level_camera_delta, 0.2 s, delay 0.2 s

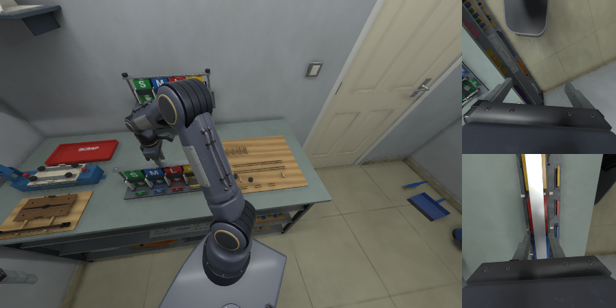R -322 561 443, 1 100 0, 14 0 -99, 37. L -469 436 -39, 0 100 0, -45 0 -89, 110. Base. Head -63 49. Camera 737, 0 75 66, 100 0 0

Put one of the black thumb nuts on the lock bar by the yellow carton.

R552485544500489500505 L500500500500500500500 B500500500 E501500
